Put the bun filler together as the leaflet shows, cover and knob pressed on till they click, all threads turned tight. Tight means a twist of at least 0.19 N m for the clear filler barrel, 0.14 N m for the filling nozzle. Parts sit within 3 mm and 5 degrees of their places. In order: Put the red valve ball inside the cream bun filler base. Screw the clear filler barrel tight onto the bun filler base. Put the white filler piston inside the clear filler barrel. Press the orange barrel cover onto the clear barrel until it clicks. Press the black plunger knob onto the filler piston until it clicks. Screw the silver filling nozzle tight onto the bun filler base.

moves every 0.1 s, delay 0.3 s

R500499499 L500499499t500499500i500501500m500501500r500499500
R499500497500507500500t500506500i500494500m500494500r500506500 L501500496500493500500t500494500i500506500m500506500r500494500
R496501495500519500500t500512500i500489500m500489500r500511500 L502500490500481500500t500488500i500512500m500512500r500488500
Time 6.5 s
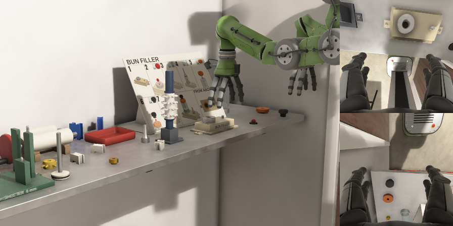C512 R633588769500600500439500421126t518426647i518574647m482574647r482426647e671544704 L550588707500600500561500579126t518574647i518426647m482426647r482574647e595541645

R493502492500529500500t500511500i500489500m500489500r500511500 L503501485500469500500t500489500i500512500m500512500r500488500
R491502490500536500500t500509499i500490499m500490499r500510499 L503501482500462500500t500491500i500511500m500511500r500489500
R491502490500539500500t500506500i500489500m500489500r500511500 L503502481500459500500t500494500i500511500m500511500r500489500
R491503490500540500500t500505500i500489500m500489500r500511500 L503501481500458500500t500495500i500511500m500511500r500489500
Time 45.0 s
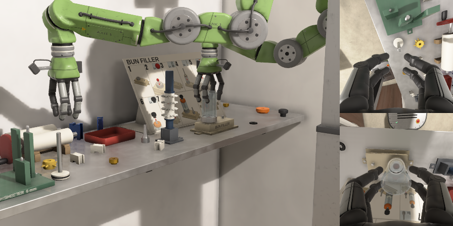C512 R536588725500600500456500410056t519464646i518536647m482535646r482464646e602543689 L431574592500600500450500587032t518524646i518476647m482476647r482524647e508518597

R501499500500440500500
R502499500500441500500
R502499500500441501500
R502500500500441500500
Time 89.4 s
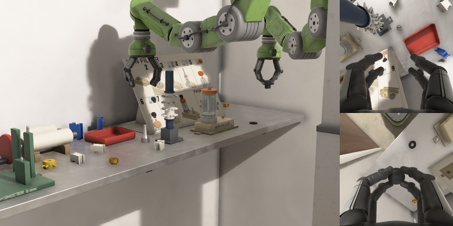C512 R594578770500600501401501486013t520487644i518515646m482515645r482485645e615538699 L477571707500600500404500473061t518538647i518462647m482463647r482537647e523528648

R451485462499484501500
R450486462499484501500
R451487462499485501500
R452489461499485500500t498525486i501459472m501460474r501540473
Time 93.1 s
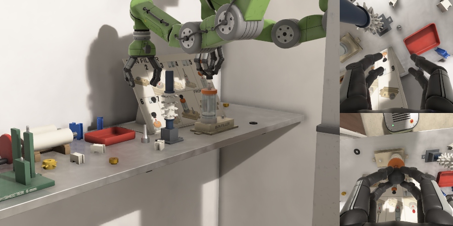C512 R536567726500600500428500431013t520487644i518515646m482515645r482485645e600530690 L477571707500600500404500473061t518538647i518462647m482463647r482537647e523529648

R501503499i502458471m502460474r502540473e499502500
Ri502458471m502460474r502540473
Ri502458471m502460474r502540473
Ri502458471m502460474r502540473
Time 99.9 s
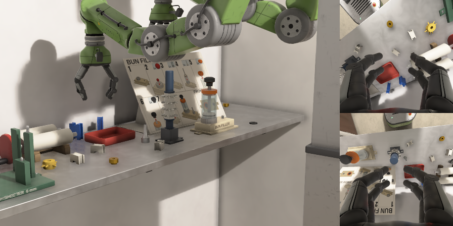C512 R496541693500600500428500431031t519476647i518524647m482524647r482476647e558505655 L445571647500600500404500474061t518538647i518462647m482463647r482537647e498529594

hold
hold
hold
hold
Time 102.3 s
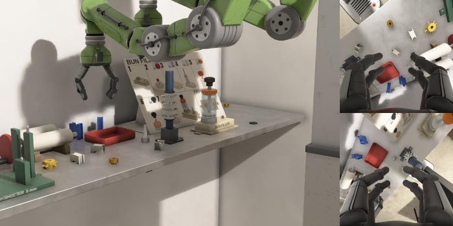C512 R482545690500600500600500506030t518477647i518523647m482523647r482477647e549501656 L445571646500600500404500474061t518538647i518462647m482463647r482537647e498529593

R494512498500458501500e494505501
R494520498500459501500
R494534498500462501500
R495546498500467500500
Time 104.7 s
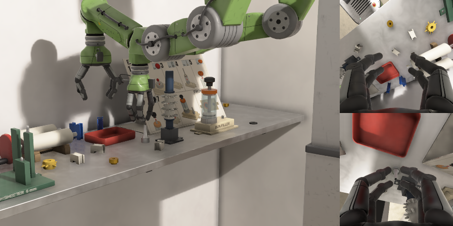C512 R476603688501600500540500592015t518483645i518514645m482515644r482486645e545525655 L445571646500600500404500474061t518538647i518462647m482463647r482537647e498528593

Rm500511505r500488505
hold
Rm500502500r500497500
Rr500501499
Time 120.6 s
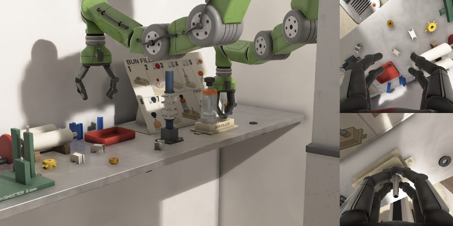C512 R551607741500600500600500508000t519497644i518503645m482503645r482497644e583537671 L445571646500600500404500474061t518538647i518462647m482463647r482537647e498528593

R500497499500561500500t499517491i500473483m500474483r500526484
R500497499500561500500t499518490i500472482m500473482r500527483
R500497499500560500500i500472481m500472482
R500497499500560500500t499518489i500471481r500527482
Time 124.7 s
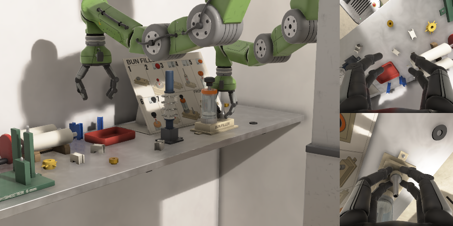C512 R551607742500600500600500493013t518485647i518515647m482515647r482485647e583538671 L445571646500600500404500474061t518538647i518462647m482463647r482537647e498528593

hold
hold
hold
Rt500506500i500495500m500495500r500505500
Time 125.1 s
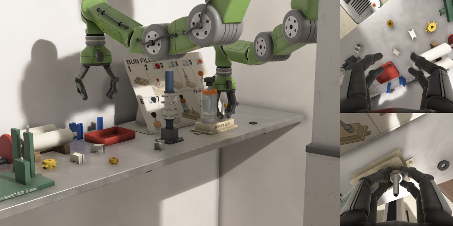C512 R551607741500600500592500540013t518485647i518515647m482515647r482486647e583537671 L445571646500600500404500474061t518538647i518462647m482463647r482537647e498528593

R500499499500501500500
R500499499500502500500t500506500i500494500m500495500r500505500
Rt500506500i500494500m500495500r500506500e499491501
R501499499501501500500t500504499i500499499m500499499r500502499
R501499498501501500500t500508496i500488494m500487494r500513494
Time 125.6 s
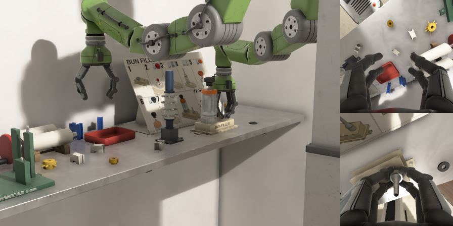C512 R551607741500600500592500539004t518491647i518510647m482511647r482490647e583537671 L445571646500600500404500474061t518538647i518462647m482463647r482537647e498528593

R501499499500502500500t500515491i500477487m500476487r500524487
R501498499500504500500t500516491i500475487m500476488r500525487
R500498499500515500500i500478489m500480490r500521489
R500498499500529500500t499514493
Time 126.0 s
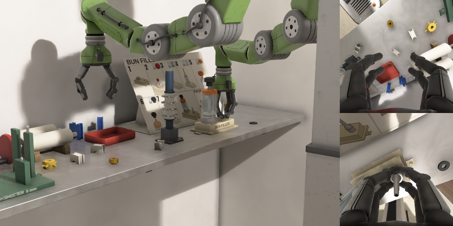C512 R551607741500600500593500537000t519495646i518507646m482506645r482494645e583536671 L445571646500600500404500474061t518538647i518462647m482463647r482537647e498528593

R500498499500545500500t499515492i500477487m500481489r500519489
R500498499500555500500t499517491i500474485m500478487r500522487e499502501
R500498499500559500500t499520489i500472483m500476485r500525484
R500498499501560500500t499520488i500470481m500474483r500526482
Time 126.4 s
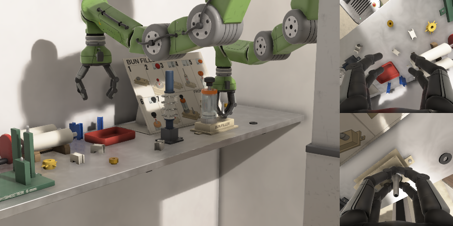C512 R551607741500600500600500499000t519495646i518506646m482503644r482497645e583537671 L445571646500600500404500474061t518538647i518462647m482463647r482537647e498528593

R500498499501561500500t499520488
R501498499500560500500r500526483
R501497499500560500500
R500497499500561500500
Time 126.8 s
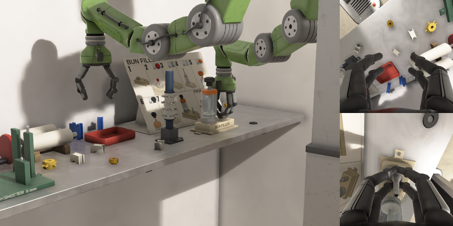C512 R551607741500600501572501431000t519496645i518506646m482503645r482498645e583539670 L445571646500600500404500474061t518538647i518462647m482463647r482537647e498528593

R501498499500561500500
R501498499500560500500
R501497499500560500500
R501497499500560500500
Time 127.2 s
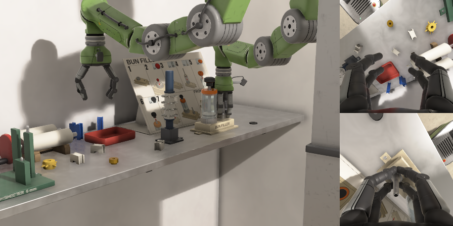C512 R551607741500600500493500400000t519496646i518506646m482503644r482497645e583541670 L445571646500600500404500474061t518538647i518462647m482463647r482537647e498528593

R501498499500560500500
R501497499500559500500
R501497499500551501500
R501497498500540501500
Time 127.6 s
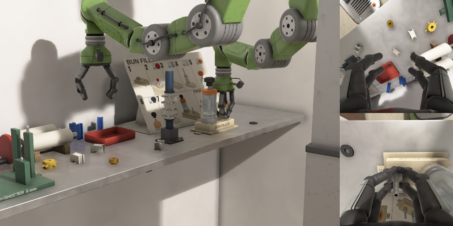C512 R551607741500600500420500441000t519496645i518506646m482503644r482497645e583543670 L445571646500600500404500474061t518538647i518462647m482463647r482537647e498528593

R501497498500522500500
R500497498500508500500
Rt499518490i500473484m500477486r500523485
R501497498t499519489i500472483m500476485r500525484
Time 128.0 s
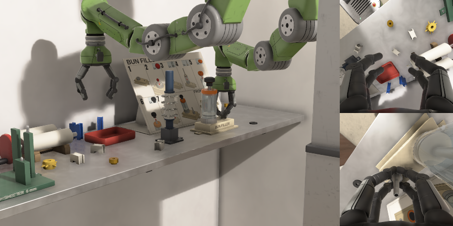C512 R551607741499600500400499503000t519496645i518506646m482503644r482497645e583544670 L445571646500600500404500474061t518538647i518462647m482463647r482537647e498528593

Rt499514492i500478488m500482490r500518489
Rt499514493r500518490
Rt499512494i500481490m500485492r500515492
R501498498500499500500t499503497i500491495m500495496r500505496
Rt499494500i500504500m500507501r500493501
R501497498500499500500t499491501i500508501m500511502r500488502
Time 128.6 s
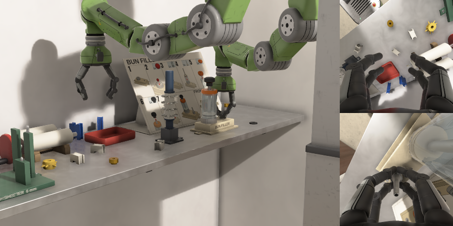C512 R551607741499600500400499506000t519495646i518506646m482503645r482497645e583544670 L445571646500600500404500474061t518538647i518462647m482463647r482537647e498528593

R501497499500491500500t499490502i500509501m500512503r500487503
R501498499501477500500t499492501i500508500m500511502r500488502
R501500500501462500500t500497500i500503500m500504501r500495501
R501500499500450499500t500501500i500500501m500501500r500499500
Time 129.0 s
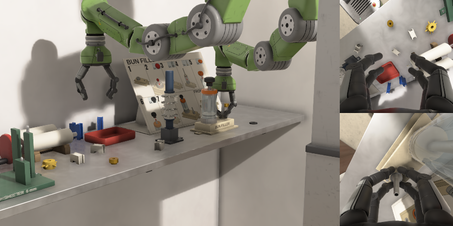C512 R551607741499600500400499496012t518486647i518514647m482513646r482487646e583544670 L445571646500600500404500474061t518538647i518462647m482463647r482537647e498528593

R501499499500443499500i500498500m500498500r500502500
R500499498500440500500
R500499498500439500500
R500499499500439500500
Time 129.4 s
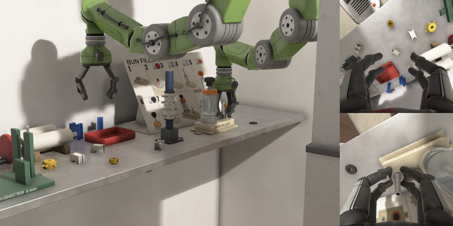C512 R551607742500600500421500438015t518485647i518516647m482516647r482484647e583543671 L445571646500600500404500474061t518538647i518462647m482463647r482537647e498528593

R501499499500439500500
R501499498500440500500
R501499498501440500500
R500499499501439500500
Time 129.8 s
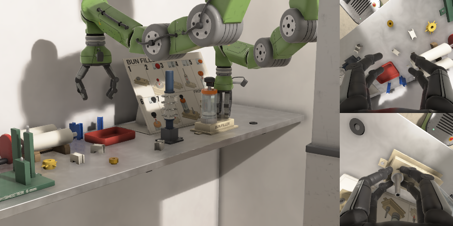C512 R551607742500600500508500400013t518485647i518514646m482515647r482485647e583541671 L445571646500600500404500474061t518538647i518462647m482463647r482537647e498528593

R500498499500439500500
R500498498500440500500
R501499499500440500500
R501499499500439500500
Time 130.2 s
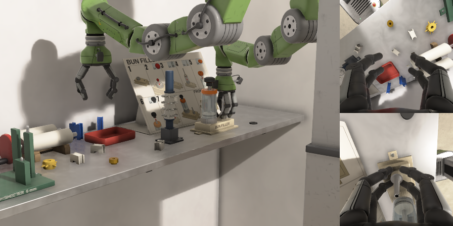C512 R551607742500600500575500434013t518485647i518514646m482515647r482485647e583540671 L445571646500600500404500474061t518538647i518462647m482463647r482537647e498528593

R500498499501445500500
R499499497501454500500
R499499497500469500500
R500499498500485500500
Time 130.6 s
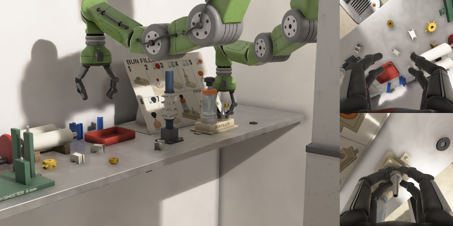C512 R551607742500600501598500520013t518485647i518514646m482515647r482485647e583538671 L445571646500600500404500474061t518538647i518462647m482463647r482537647e498528593

hold
hold
R500499498
Rt500506500i500495500m500495500r500506500
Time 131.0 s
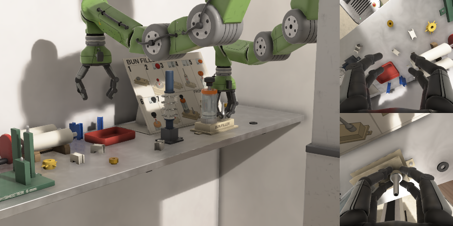C512 R551607741500600501592500540013t518485647i518514646m482515647r482485647e583537670 L445571646500600500404500474061t518538647i518462647m482463647r482537647e498528593

R500499498500501500500
R500499498500502500500t500506500i500495500m500495500r500506500
Rt500506500i500495500m500494500r500506500
R501499499500501500500i500499500m500494500r500501500
R501499499500501500500t500502499i500498499m500497499r500503499
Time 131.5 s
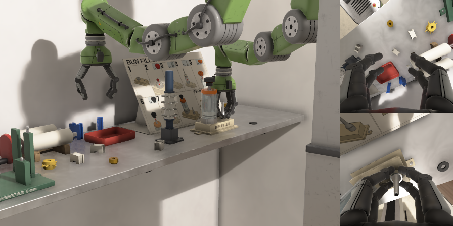C512 R551607741500600500592500538003t518491647i518510647m482510647r482490647e583537670 L445571646500600500404500474061t518538647i518462647m482463647r482537647e498528593

R501499499500502500500t500509495i500486494m500487493r500515493
Rt500517490i500475486m500476485r500526485
R501498499500509500500t500522486i500469480m500470480r500532479
R500498499500522500500t499521487i500470481
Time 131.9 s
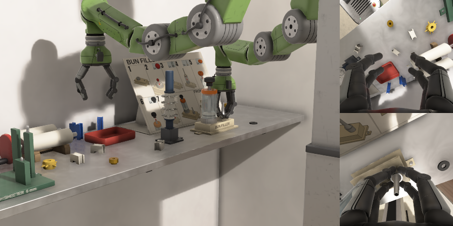C512 R551607741500600500593500537000t519494647i518509646m482507647r482492647e583537671 L445571646500600500404500474061t518538647i518462647m482463647r482537647e498528593

R500497499500537500500i500471482m500472482r500530481e499495502 Le499500501
R500497499501550500500t499518490i500474485m500477486r500523486
R500497499501558500500m500476486r500524486
R500497499500560500500t499520489i500471483m500474484r500527483
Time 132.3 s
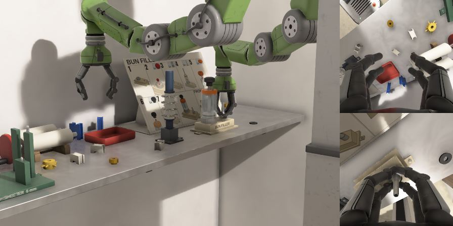C512 R551607741500600500600500508000t519496645i518506645m482504644r482497644e583537671 L445571646500600500404500474061t518538647i518462647m482463647r482537647e498528593

R500497499500560500500t499520488i500471482
R500498499500561500500r500527482
R500498499501561500500
R501497499500560500500
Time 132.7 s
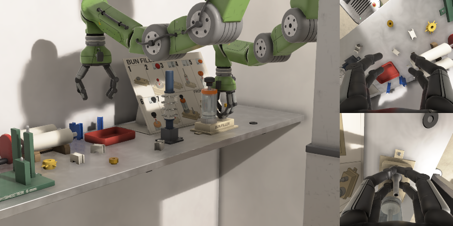C512 R551607741500600500564500423000t519496645i518506645m482504645r482498645e583539670 L445571646500600500404500474061t518538647i518462647m482463647r482537647e498528593

R501497499500560500500m500473483
R501498499500560500500
R501497499500561500500
R501497499500560500500
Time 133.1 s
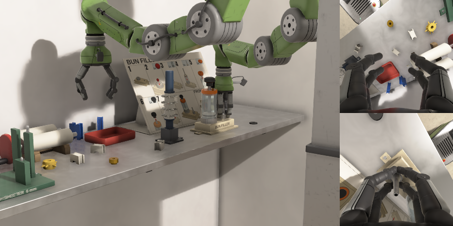C512 R551607741500600500483500402000t519496645i518506645m482504645r482498645e583541670 L445571646500600500404500474061t518538647i518462647m482463647r482537647e498528593

R501497499500560500500
R501497499500560500500
R501497498500555500500
R500497498500546500500
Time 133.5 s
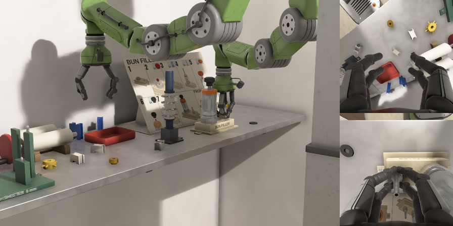C512 R551607741500600500414500450000t519496645i518506645m482504645r482498644e583543670 L445571646500600500404500474061t518538647i518462647m482463647r482537647e498528593

R500497498500531500500
R500497498500515500500
hold
hold
